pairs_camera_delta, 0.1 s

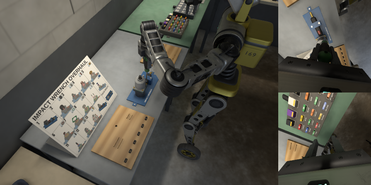R 380 -593 1381, 0 61 79, 97 -21 16, 46. L 42 -148 962, 1 61 79, 49 69 -54, 32. Base. Camera 911, 0 -62 -79

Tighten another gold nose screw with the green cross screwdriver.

R: position x=+0 y=+0 z=+0 | L: position x=+0 y=+2 z=+3 rotation rx=+0.0 ry=+1.6 rz=+2.1 grip=-32 | base forward=+0 left=+0 turn_left=+0.0
